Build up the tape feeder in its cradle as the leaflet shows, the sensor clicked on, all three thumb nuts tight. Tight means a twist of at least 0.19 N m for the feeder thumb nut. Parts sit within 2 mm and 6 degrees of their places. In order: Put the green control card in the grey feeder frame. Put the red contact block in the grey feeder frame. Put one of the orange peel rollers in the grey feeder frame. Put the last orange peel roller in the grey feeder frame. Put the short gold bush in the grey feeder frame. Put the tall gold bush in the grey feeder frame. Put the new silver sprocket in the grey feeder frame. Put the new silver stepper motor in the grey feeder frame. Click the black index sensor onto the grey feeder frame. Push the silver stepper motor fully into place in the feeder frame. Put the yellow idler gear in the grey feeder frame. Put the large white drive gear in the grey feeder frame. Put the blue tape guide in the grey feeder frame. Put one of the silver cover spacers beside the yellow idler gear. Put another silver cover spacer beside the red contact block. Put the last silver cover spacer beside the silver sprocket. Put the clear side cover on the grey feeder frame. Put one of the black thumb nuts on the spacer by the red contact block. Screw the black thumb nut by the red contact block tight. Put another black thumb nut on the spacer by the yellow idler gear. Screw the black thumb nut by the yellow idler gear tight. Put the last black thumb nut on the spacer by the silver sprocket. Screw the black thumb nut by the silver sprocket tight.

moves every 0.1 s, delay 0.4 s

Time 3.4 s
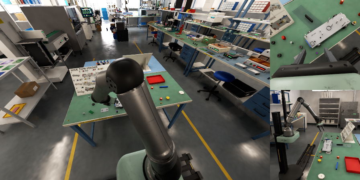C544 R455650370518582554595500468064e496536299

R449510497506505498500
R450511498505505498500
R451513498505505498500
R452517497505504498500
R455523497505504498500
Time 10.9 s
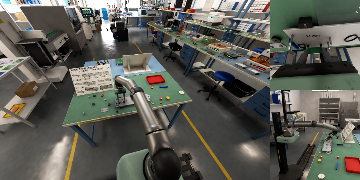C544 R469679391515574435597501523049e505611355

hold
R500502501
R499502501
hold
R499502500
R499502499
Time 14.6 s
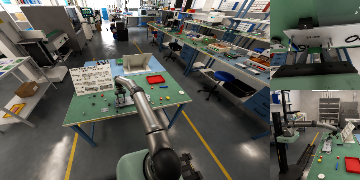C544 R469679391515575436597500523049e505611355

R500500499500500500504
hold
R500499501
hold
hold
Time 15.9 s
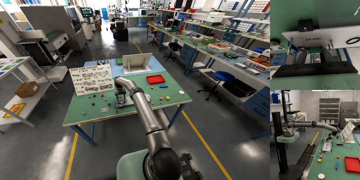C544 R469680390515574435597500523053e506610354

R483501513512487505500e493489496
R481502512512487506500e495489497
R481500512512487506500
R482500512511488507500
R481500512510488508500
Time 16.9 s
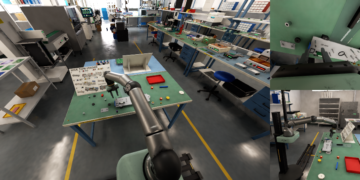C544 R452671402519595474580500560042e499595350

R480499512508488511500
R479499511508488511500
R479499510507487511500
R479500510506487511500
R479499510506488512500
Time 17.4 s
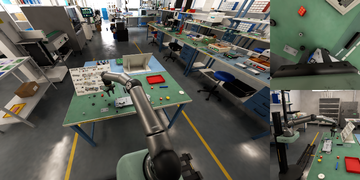C544 R441671408506600495562500578042e501590350

R479498510505488512500
R479498509504487512500
R479499509504487513500
R479498509504487513500
R479498508503487513500
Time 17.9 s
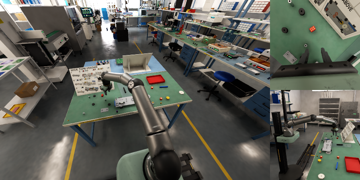C544 R428670415481598508539500592042e504591351

R478499507501488513500
R480500507501488513500
R483503506501490511500
R488505504500493508500
R493507502500496504500
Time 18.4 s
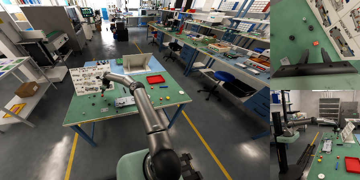C544 R416669419457590506514500599042e505600353

R498508501
R500505500
hold
hold
hold
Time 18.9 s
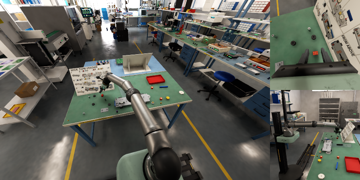C544 R408671422441581499498500600042e499613353

hold
R501513499500498500500
R502526498500497500500
R501531499500498500500
R501528499
R500520499
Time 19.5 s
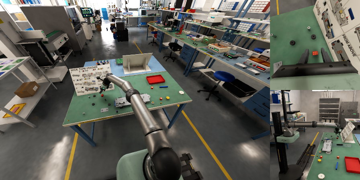C544 R408673422441581499497500600042e499614353

R500511500
R500505500
hold
hold
R500500500500500500460
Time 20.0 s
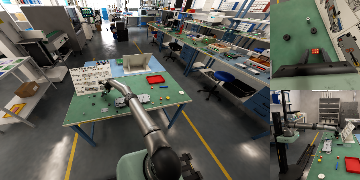C544 R409687421441581497495500600042e496623351

R500500500500500500460
R500500500500500500465
hold
hold
hold
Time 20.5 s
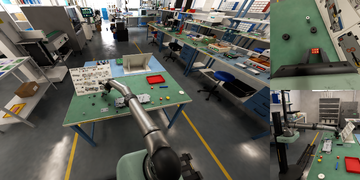C544 R409688421441581497495500600035e495624351

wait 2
R501488499
R504476498500499500500
R514475491500498500500e538474514
R522481484500498501500
R530483480500497501500
R536489474499496500500
R539494471499495500500
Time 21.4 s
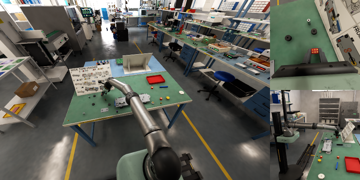C544 R410682421442581497494500600025e499619353

R541497471499495501500
R541498471499495500500
R541498471500495500500
R541499470500496500500
R541500471499496500500e545492489
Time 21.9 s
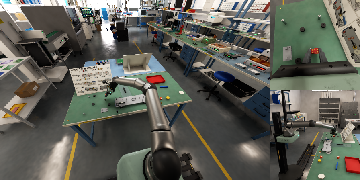C544 R427675409441581494489499599025e529603358

R535503475499496500500e538498490
R524509483499497500500e524503494
R513511491499498500500e512503497
R505511496e504505500
R501507499e500504501
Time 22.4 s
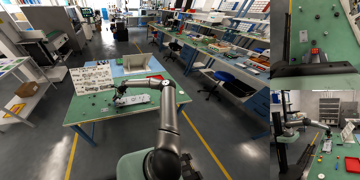C544 R448674394442581490482499598025e555595354

R500503501
hold
hold
hold
hold
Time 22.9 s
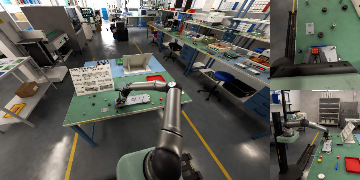C544 R457679388442580487478500598025e562597352

R500502499
R500504499500500501500
R500505500
R500504500
R500503500
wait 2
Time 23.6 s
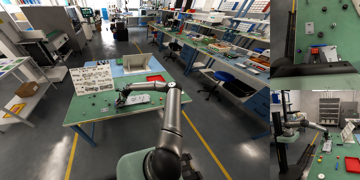C544 R457681388441580487478500598025e562597352

hold
R500501500
R500503500
hold
hold
R500501500500500500515
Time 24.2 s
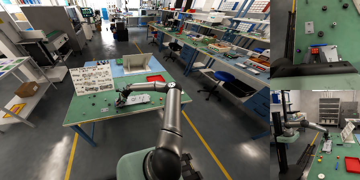C544 R457682388441580487478500598025e562598353

R500500500500500500508
hold
hold
hold
hold
hold
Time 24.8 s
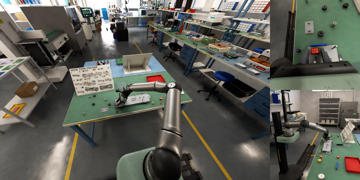C544 R457682388441580487478500598040e562599353

R501487500
R506475501501501499500
R524476505501506496500
R542484510501511493500
R552491512501513492500
R553497511500514492509
R554501511500514491500e516477481
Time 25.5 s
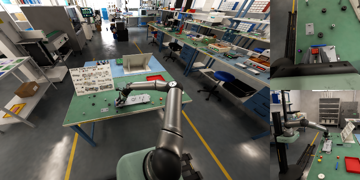C544 R458676388442580488479500598033e563594351

R555501511499514491500
R555500511499514491500
R555500511499514491500
R554500511498514491500
R554500511497514492500
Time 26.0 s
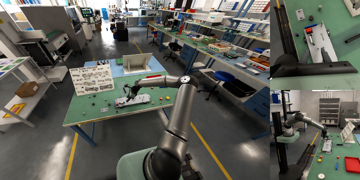C544 R482672393452587501501500600042e573577341

R554500510497514492500
R554500510497514491500e505493492
R555500510496513491500e505496494
R555500509496514492500e503497496
R554499509496514493500
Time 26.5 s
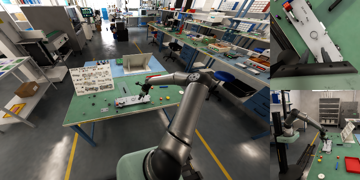C544 R516672400470595509531500595042e578567332

R554499509495514493500
R554500509495514493500
R552501508495513493500
R544504507495511494500
R532507505496508496500
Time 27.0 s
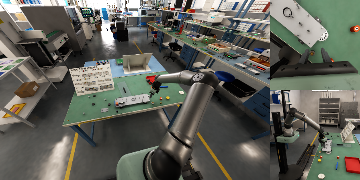C544 R547672405487599508555500583042e581565329

R516508503498504497500
R504507501e502506502
R500505500
hold
hold
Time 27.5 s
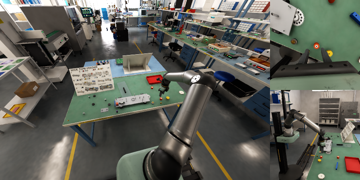C544 R573673409499600500572501569042e582570331

hold
hold
R498513500
R497526500
R498530500
R500527500
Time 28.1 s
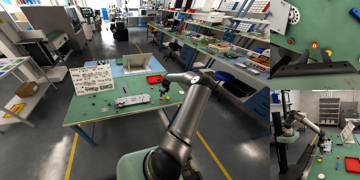C544 R574675410500600500573500568042e582571332

R500520500
R500511500
R500504500
hold
hold
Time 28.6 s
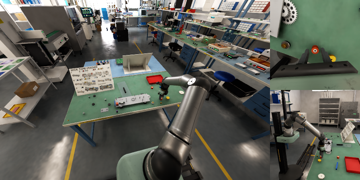C544 R573687410500600500573500568042e582577336

R500500500500501500460
R500500500500501500460
R500500500500500500469
hold
hold
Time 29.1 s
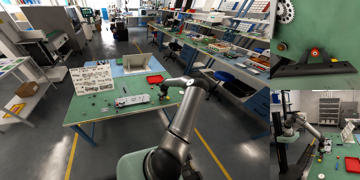C544 R573690410500600500573500568042e582579336

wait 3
R499487500
R496473499500501500500
R484465497500505500500
R471465496500509500500e487474493
R460473495500513500500
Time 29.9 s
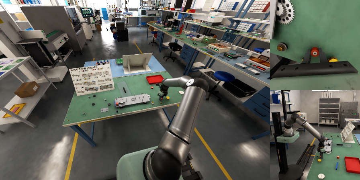C544 R573689410500600500573500568026e582579336

R454484494499515501500
R449492493499516501500
R448496492500517500500
R448497493500517500500
R448497493500517500500e470492506
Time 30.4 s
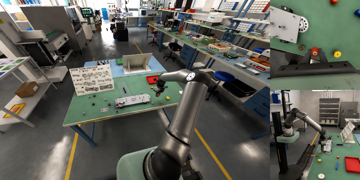C544 R561674408501600501582499557026e576566333

R448497493500517500500e470494505
R448497493500516500500e469495505
R448498493499516501500
R448498493500517501500
R448497493500517500500
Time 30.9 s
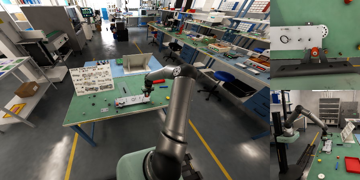C544 R529671403500600500597500525026e559559336

R448497493500517500500
R448500493500517500500
R452504493500516500500
R465511495500511500500e478509506
R480518497500506500500
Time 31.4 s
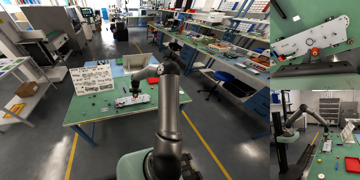C544 R500669400500600500600500492026e540557338

R491516499500503501500
R497510500
R501505500
hold
hold
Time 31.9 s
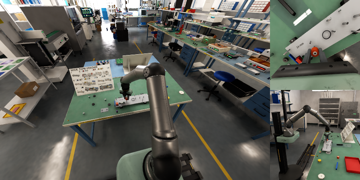C544 R481675397500600499596500471026e525560340

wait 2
R500502500
R500503500
R500504500
R500504500
R500503500
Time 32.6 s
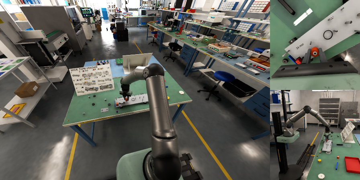C544 R481677397500600500596500471026e525562341

hold
hold
hold
R500506500
R500511499
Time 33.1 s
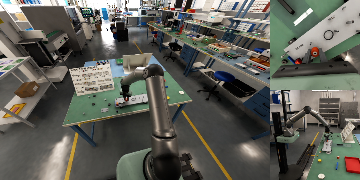C544 R481678397499600500596500471026e524563342

R500514500
R500512500
R500508500
hold
hold
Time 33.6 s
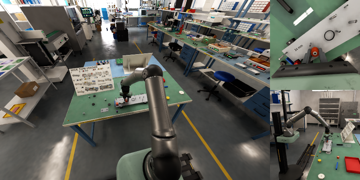C544 R481682397499600500596500471026e524564343

R500501500500500500515
R500500500500500500508
hold
hold
hold
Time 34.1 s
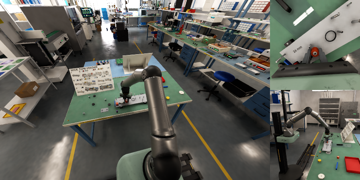C544 R480684397500600500596500471028e523566344

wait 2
R500486500
R500472500
R500469499
R500474500
R500485500
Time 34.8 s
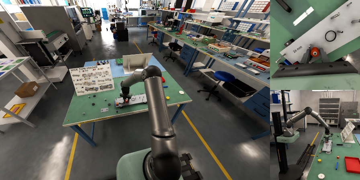C544 R480683397500600500596500471034e523566344

R500495500
hold
hold
B500499500
B500493500
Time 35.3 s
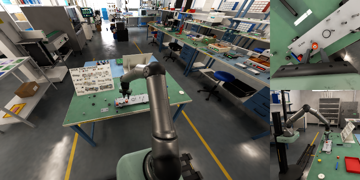C544 R480671397500600500596500471034e525558339

B500481500
B500467500
B500455500
B500447500
B500442500
B501441500
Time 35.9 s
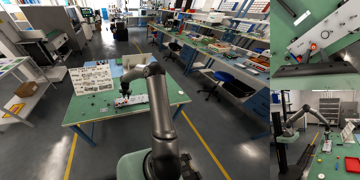C544 R481671397500600500596500471034e525558339

B501442500
B500448500
B500456501
B500467501
B500480500
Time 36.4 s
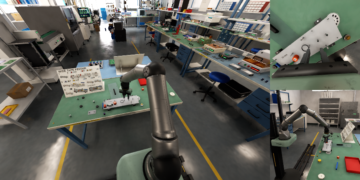C544 R480671397500600500596500471034e525558339

hold
hold
hold
hold
hold
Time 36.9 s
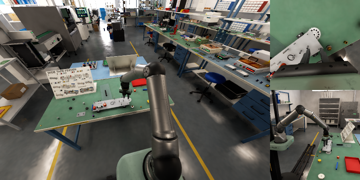C544 R480671397499600500596500471034e525558339

hold
R506497512500498500500
R512495525500496500500
R518497537500494500500
R521500546500492500500
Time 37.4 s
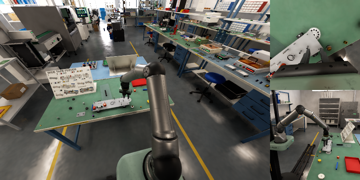C544 R480671397500600500596500471034e525558339

R522502549500492500500
R523503549501492500509
R523503549501492500500
R522504549501492500500
R518507540501494500500
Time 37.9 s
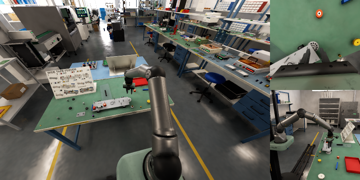C544 R489669415500600499598500481034e528566345

R513509529501496500500
R507510516
R502509505500499499500
R499505500
R499502500501500500500
